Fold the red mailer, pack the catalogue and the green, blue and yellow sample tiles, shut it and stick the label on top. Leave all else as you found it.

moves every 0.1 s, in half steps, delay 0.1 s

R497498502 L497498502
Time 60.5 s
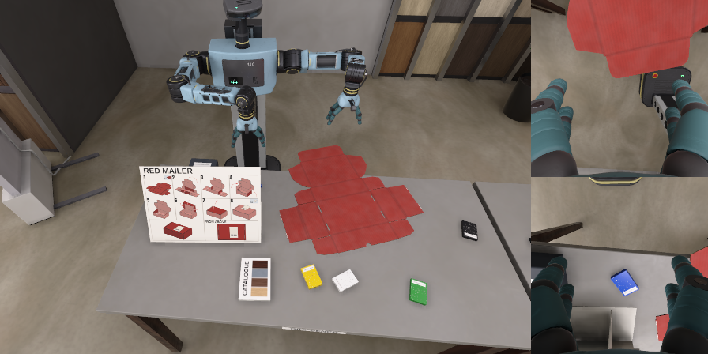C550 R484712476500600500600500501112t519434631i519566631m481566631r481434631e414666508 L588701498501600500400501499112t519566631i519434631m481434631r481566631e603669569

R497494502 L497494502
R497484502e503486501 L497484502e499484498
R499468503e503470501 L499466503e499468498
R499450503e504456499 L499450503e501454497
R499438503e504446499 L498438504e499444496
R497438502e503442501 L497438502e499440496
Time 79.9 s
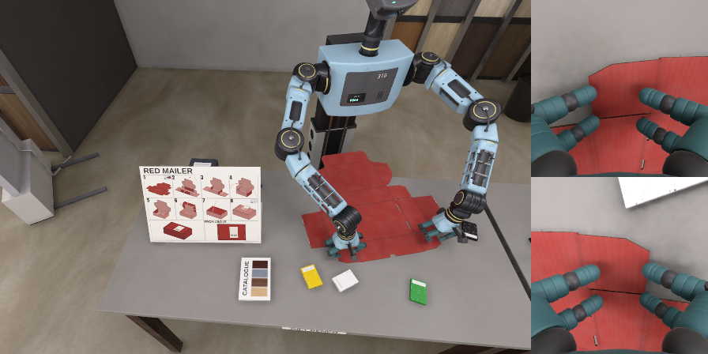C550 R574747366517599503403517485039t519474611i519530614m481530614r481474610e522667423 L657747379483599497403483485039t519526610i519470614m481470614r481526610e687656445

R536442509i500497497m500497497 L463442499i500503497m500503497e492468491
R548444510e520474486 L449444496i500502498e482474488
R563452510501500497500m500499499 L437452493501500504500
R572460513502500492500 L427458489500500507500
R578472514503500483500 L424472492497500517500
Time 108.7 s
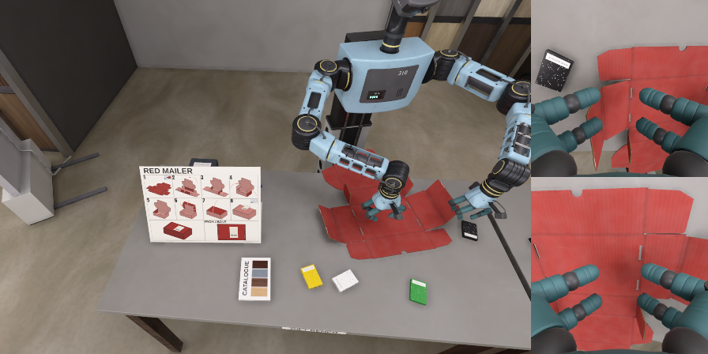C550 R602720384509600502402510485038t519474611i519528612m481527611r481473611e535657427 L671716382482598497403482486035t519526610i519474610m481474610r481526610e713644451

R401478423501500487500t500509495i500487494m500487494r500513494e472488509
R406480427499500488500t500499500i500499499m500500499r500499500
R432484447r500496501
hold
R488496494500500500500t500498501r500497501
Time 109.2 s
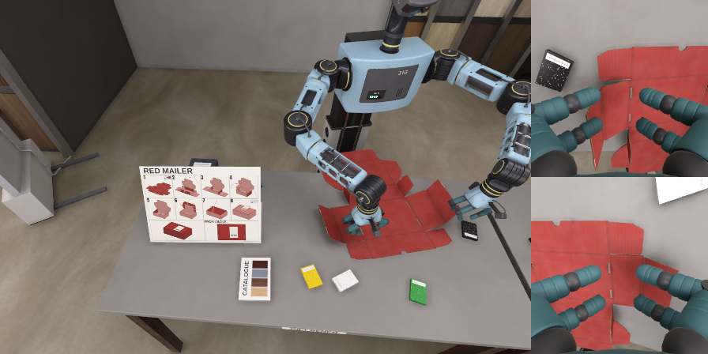C550 R584716369517598503403518485033t519475610i519524610m481524609r481476610e529655429 L671716382482598497403482486035t519526610i519474610m481474610r481526610e713644451

hold
hold
hold
R495544496 L508544497
R492588491 L513588491
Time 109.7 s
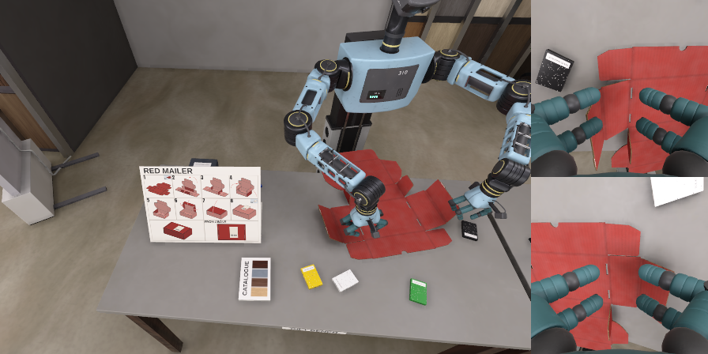C550 R583716368517598503403518485035t519474610i519526610m481526610r481474610e529655429 L671716382482598497403482486035t519526610i519474610m481474610r481526610e713644451

R490626490 L516626491
R493632493 L510632493e460568484
R496624498 L506624498499500498500
R498608504e539542500 L502606503
R499584506 L501584504
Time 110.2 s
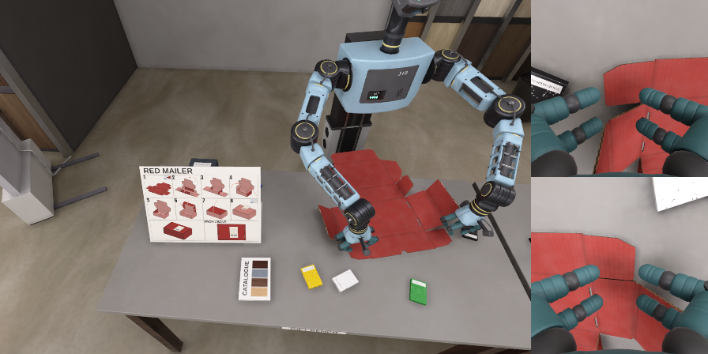C550 R581740366517598504403518485035t519474610i519526610m481526610r481474610e535665429 L673741380482598498403482486035t519526610i519474610m481474610r481526610e707655449

R501564504 L498564504
R508538504 L494540502
R515518504 L488518501
R518504505 L481504501
R519500506 L480500502
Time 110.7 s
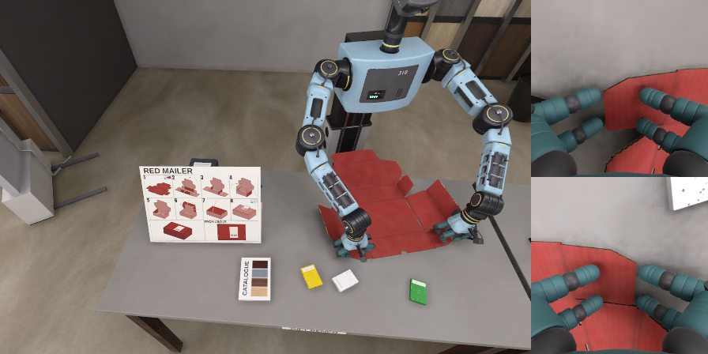C550 R583751367517598503403518485035t519474610i519525610m481526610r481474610e540670429 L672751380483598498403483486035t519526610i519475610m481474610r481526610e701663448

R515490504 L484490501
R512478504i500501501 L488478501
R514466503m500501501 L486466500
R518454505 L484456501
R525446507i500499499m500499499 L474446501i500501499
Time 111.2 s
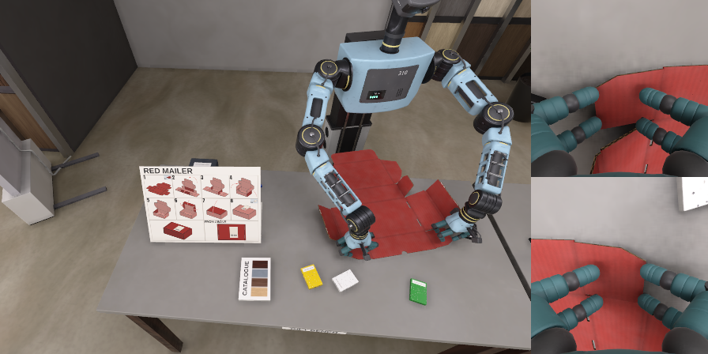C550 R585748367517599503403517485037t519474610i519528612m481528612r481474610e540669429 L670748379483599498402483486037t519526610i519472612m481473612r481526610e701662447

R536442509m500498498 L464442501
R551442511m500497497 L447442497m500502498
R567448512i500497497m500496497 L433448495i500503497
R581460515500500493500m500496496e530486487 L419460492500500507500m500503497e465484481
R588474515503500486500i500498498 L411474491500500514500
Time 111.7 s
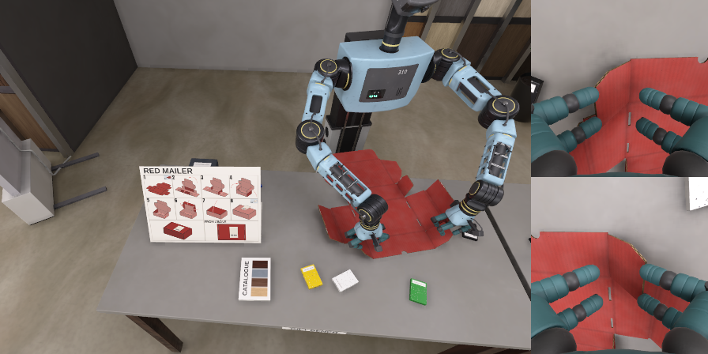C550 R592735368516599503402516485036t519474610i519526610m481526610r481474610e539664427 L662735378484599497402484486036t519526610i519474610m481474610r481526610e701655446

R587490513505500475500 L414490491498500526500i500501499
R581502512507500464500i500502502m500501502 L419502492496500537500i500499501m500498502
R571510512505500455500i500504503m500503503 L429510493495500545500i500497503m500497503
R563518510508502451500i500505504m500504504 L438518494492500549500i500496504m500495504
R553526510508502451500i500506505m500505505 L448526495492500549500i500495505m500494505
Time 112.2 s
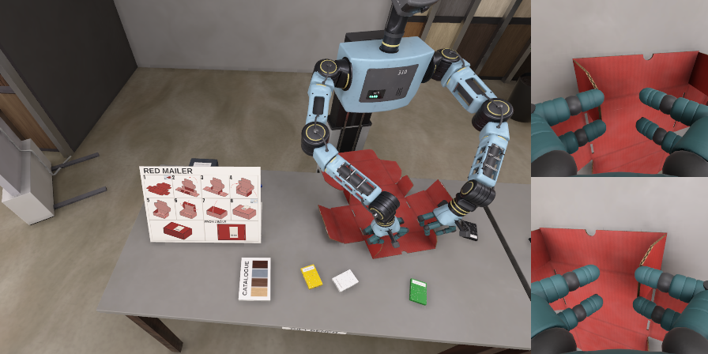C550 R610733371536593506408536485031t519474610i519522607m481522607r481474610e544666427 L645733376464593495408464487032t519526610i519478607m481478607r481526610e696657444

R542532508508500451500i500507505m500506505 L456534496492498549500i500494505m500493505
R535538508506500452500i500505504m500506504 L466538497492498549500i500494504m500496503
R527540508505500455500i500501500 L473540499493498546500m500499500
R521546510505502468500m500501500 L481546504494500533500m500501499
R513540505i500499499m500499499 L487540502
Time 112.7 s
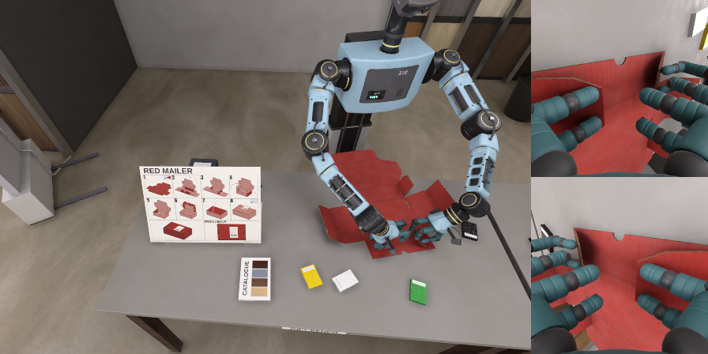C550 R618740372564576511425565489037t519474610i519527611m481527612r481474610e546676430 L636740374435576491425435489037t519526610i519473612m481473611r481526610e695670448

R501494502498500504500 L499494503499500496500
R487440502495500521500m500499499e464460486 L515440507502500479500i500499500e541446489
R465412505492500535500 L532412514505500465500
R449416511492500542500 L547414526507500457500i500500499
R440428512495500545500 L555428530507498454500i500501498
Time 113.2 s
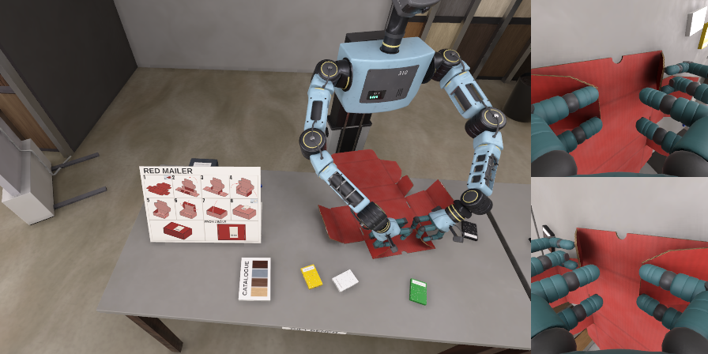C550 R616734372558581508420559488036t519474610i519526611m481526610r481474610e543674430 L638734375442581491420441489037t519526610i519472612m481474610r481526610e697667448

R439440510495500545500 L556438529508498455500i500501499
R456458506497500534500 L542458519505500468500
L525478512
hold
R497498502
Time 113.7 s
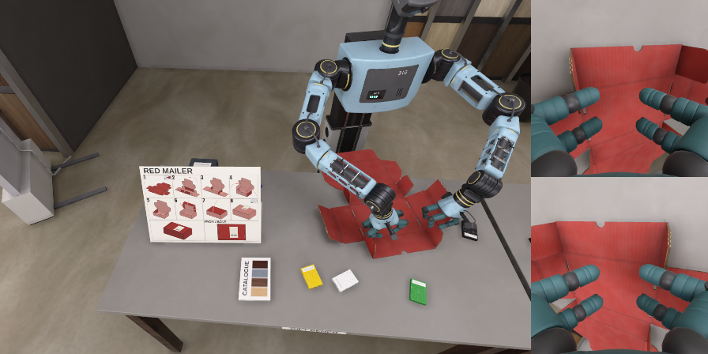C550 R606725373537593505408538486036t519474610i519526611m481526610r481474610e536664428 L647725379462592494409462487036t519526610i519474611m481474610r481526610e705653447

L499498503502500499500
hold
L499498503
hold
R485498510t500489510i500513511m500513511r500487511 L496504512501500497500
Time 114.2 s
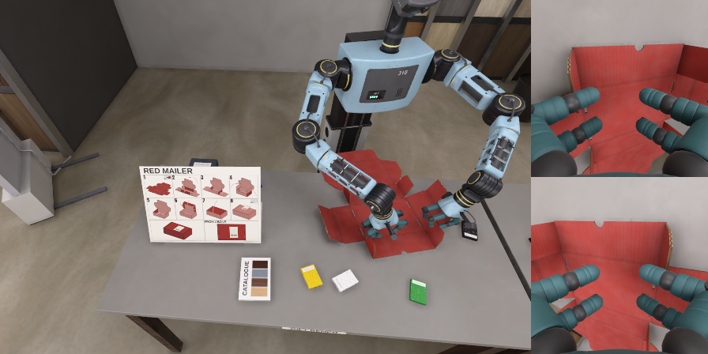C550 R606725373537593506408537486036t519474610i519526611m481526610r481474610e536663428 L647725379463593494408463486036t519526610i519474611m481474610r481526610e704653447

R455494523499500503500t500483520i500515520m500515520r500485520 L489512527501500494500
R427490535499500506500t500487517 L482518541502500489500
R409488544499500506500t500495509i500508510m500508510r500492510 L477520552503500486500e499486498
R405488546499500506500t500497503i500504504m500505504r500495504 L477520555501500484500
R405490546502500506500m500503502 L477524555501500484500
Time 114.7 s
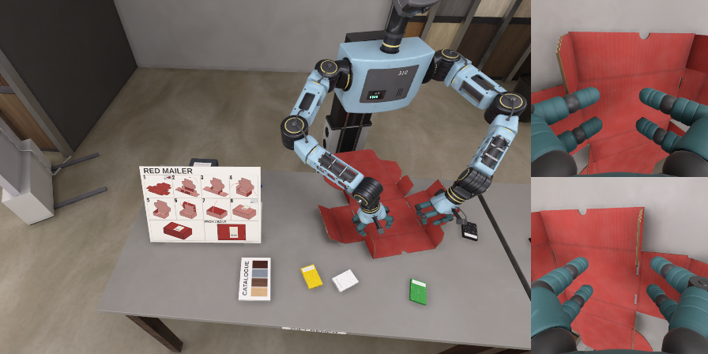C550 R595723378535594505407535486067t519458630i519542630m481542630r481458630e527662432 L645728385469595495406468486036t519526610i519474611m481474610r481526610e705652447

R407490545502500506500 L479524554503500486500
R407490545500498507500 L480524552503500486500
R407490545500498507500e438474550 L480524552503500486500
R407488545500498507500 L479524554503500486500
R415492542 L480528548503500486500
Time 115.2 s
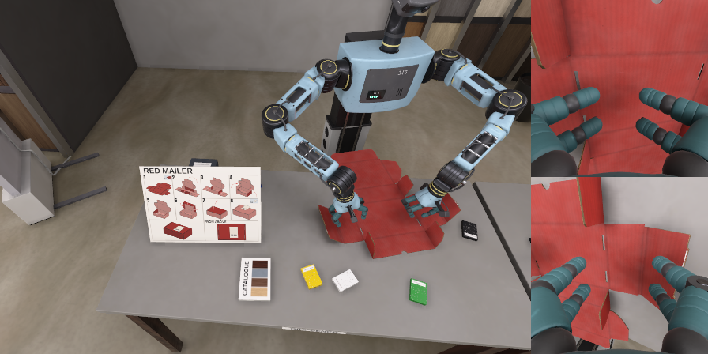C550 R574722387530595504406531485072t519456631i519544631m481544631r481456631e511659443 L640733396479598496403479485036t519526610i519474611m481474610r481526610e704650446

R426498537 L483532543502500489500
R446510527502500499500 L488544532502500492500e473512489
R468524517503500493500 L495556521501500494500
R488534508502500489500 L500566510
R498540504503500486500 L501570504
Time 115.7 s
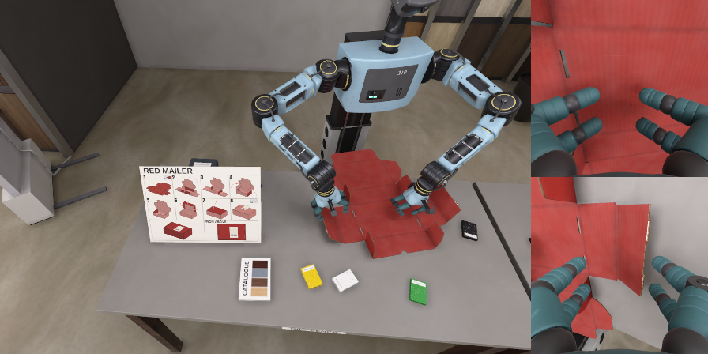C550 R562723393531595505406532485072t519456631i519544631m481544631r481456631e502655452 L637742403486599498402486485036t519526610i519474611m481474610r481526610e700651445

R504548502502500482500 L501558502
R508558504504500471500 L501538504
R516562506506500462500
R526554506507502457500
R538540506504502461500 L499508503
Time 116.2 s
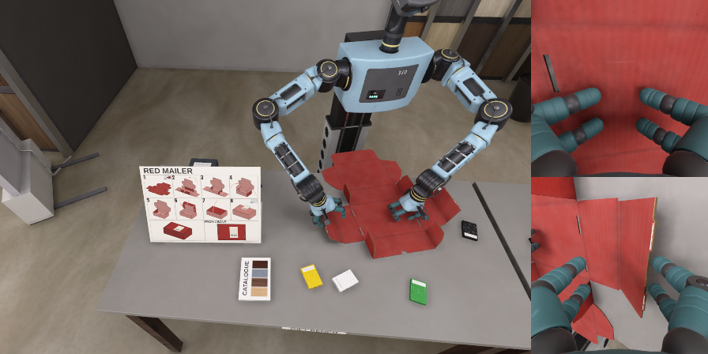C550 R563734394549587508414549486072t519456631i519544631m481544631r481456631e503660453 L637751403487599498402487485035t519526610i519475609m481475609r481526610e697657445

R548520506503502469500 Lm500498502
R552498508501500484500 L499506503i500498502
R553474510498500501500
R554456509497500514500 Li500497503m500497503
R560444510495500525500
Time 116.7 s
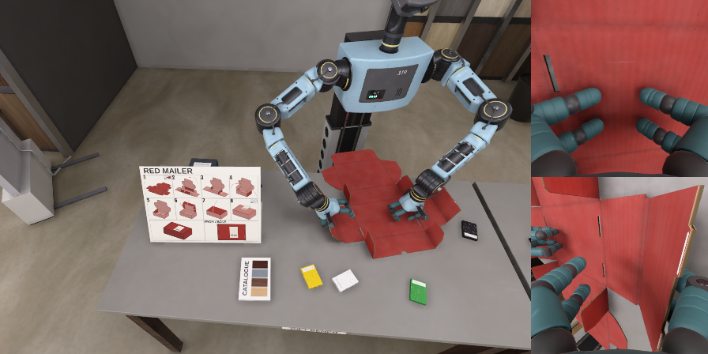C550 R573736395561579510422561488072t519456631i519544631m481545631r481456631e505665452 L637751403487599498402487485034t519526610i519475609m481475609r481526610e697657445

R568440511495500532500
R580442513494500538500m500498500e532476451 Li500497503m500497503
R587450513494500541500m500497500
R592460514493500539500i500497500m500496500 Li500496503m500496503
R594472513495500535500
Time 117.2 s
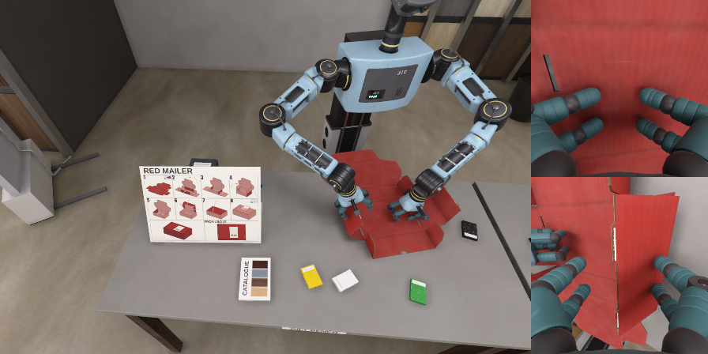C550 R587725397540592506409540486074t519456631i519546631m481546631r481456631e509660445 L637751403487599498402487485035t519526610i519475609m481475609r481526610e697657444

R591484512494500531500i500496500m500495500 Li500496504m500496504
R573494511496500522500
R546500507i500497501
R501502502499500498500i500497501m500496501
R452506494503500483500
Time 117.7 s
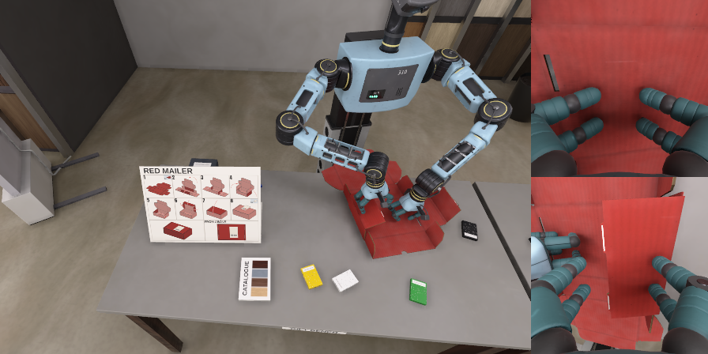C550 R602722399522597503404523485071t519456631i519543631m481544631r481456631e522660434 L637751403487599498402487485035t519526610i519475610m481475610r481526610e696657444

R413514487505500472500 Li500495504m500495504
R395528485507500461500
R392522484506500459500i500501500m500500501
R395500485505500465500e436486566 Li500495503m500495503
R403468486503500473500 Li500495503m500495503
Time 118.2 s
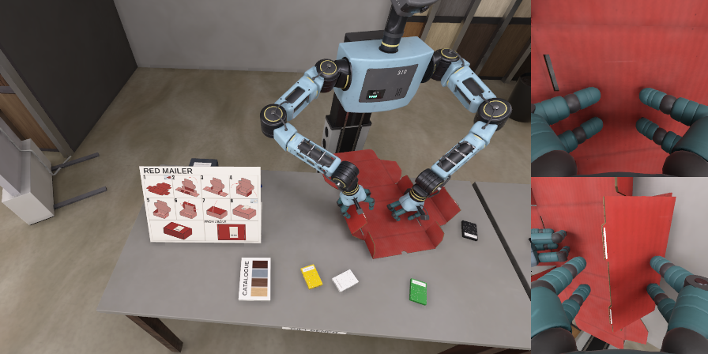C550 R585725397543590507411543486070t519456631i519542631m481542631r481456631e510660444 L637751403487599498402487485035t519526610i519474611m481474611r481526610e697657444

R413440487i500502500m500501499
R436428491500500500500m500502499 Li500495503m500495503
R466432497498500521500
R493438500496500537500
R510444500495500545500
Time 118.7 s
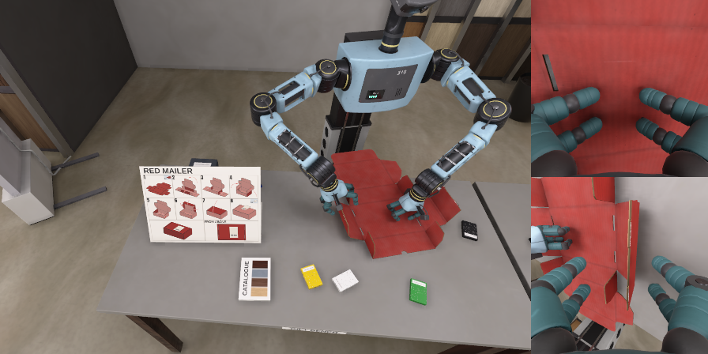C550 R570713395545589507412545486072t519456631i519544631m481544631r481456631e501654453 L637751403487599498402487485036t519526610i519474611m481474611r481526610e697657444

R512454499496500539500
hold
R503488501498500511500
hold
hold
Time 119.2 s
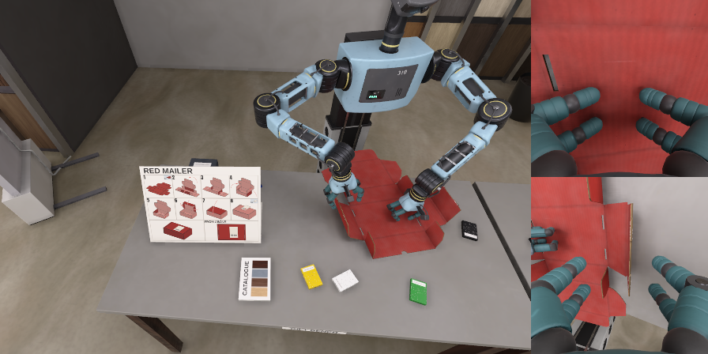C550 R571706394526597504405526485072t519456631i519544631m481544631r481456631e504652448 L637751403487599498402487485036t519526610i519474610m481474610r481526610e696657444

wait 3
R504500499
hold
R504500499
hold
hold
R503502501t500488500i500512500m500512500r500488500 L507464503t500512510i500480513m500480513r500513512
